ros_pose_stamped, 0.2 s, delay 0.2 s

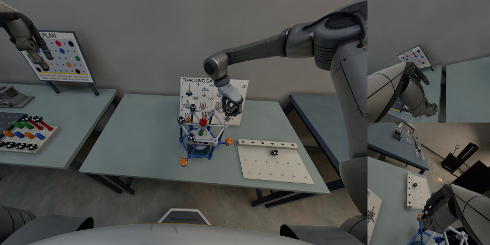R 591 -204 1034, -1 0 -100, -59 -81 0, 24, tips 15 32 134, 26 71 135, 7 74 135, -11 47 60. L 503 418 1312, 0 0 -100, -87 -49 0, 35, tips 13 -16 134, 16 -87 136, 7 -47 80, -11 -43 71. Base. Camera 133 4 1484, 64 2 -77, 3 -100 0
right_pose: {position: {x: 0.5910, y: -0.2035, z: 1.0338}, orientation: {x: 0.950, y: -0.312, z: -0.004, w: 0.001}}
right_gripper: {position: 0.0245}
right_thumb: {thumb_x: 0.0155, thumb_y: 0.0318, thumb_z: 0.1342}
right_index: {index_x: 0.0258, index_y: 0.0714, index_z: 0.1349}
right_middle: {middle_x: 0.0067, middle_y: 0.0735, middle_z: 0.1350}
right_ring: {ring_x: -0.0109, ring_y: 0.0467, ring_z: 0.0604}
left_pose: {position: {x: 0.5028, y: 0.4183, z: 1.3117}, orientation: {x: -0.864, y: 0.504, z: 0.000, w: 0.001}}
left_gripper: {position: 0.0348}
left_thumb: {thumb_x: 0.0129, thumb_y: -0.0156, thumb_z: 0.1337}
left_index: {index_x: 0.0158, index_y: -0.0866, index_z: 0.1355}
left_middle: {middle_x: 0.0069, middle_y: -0.0467, middle_z: 0.0798}
left_ring: {ring_x: -0.0111, ring_y: -0.0434, ring_z: 0.0710}
base: {forward: 0.0000, left: 0.0000, turn_left: 0.000}

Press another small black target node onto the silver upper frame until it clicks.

right_pose: {position: {x: 0.6150, y: -0.1428, z: 1.0600}, orientation: {x: 0.982, y: -0.186, z: -0.003, w: 0.002}}
right_gripper: {position: 0.0097}
right_thumb: {thumb_x: 0.0155, thumb_y: 0.0452, thumb_z: 0.1302}
right_index: {index_x: 0.0248, index_y: 0.0653, index_z: 0.1334}
right_middle: {middle_x: 0.0066, middle_y: 0.0658, middle_z: 0.1322}
right_ring: {ring_x: -0.0109, ring_y: 0.0461, ring_z: 0.0605}
left_gripper: {position: 0.0349}
left_thumb: {thumb_x: 0.0130, thumb_y: -0.0153, thumb_z: 0.1337}
left_index: {index_x: 0.0163, index_y: -0.0870, index_z: 0.1355}
left_middle: {middle_x: 0.0069, middle_y: -0.0468, middle_z: 0.0797}
left_ring: {ring_x: -0.0111, ring_y: -0.0436, ring_z: 0.0707}
base: {forward: 0.0000, left: 0.0002, turn_left: 0.000}
